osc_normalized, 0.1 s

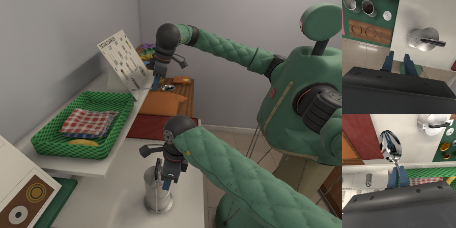R 717 143 503, 27 -6 -96, -14 99 -10, 6. L 621 469 326, 16 0 -99, 1 -100 0, 28. Base. Camera 574 843 827, 9 -84 -54, -99 -12 2

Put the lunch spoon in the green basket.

[0.131, 0.039, 0.005, 0.000, 0.000, 0.000, 0.93, 0.000, 0.000, 0.000, 0.000, 0.000, 0.000, 0.49, 0.000, 0.000, 0.000]
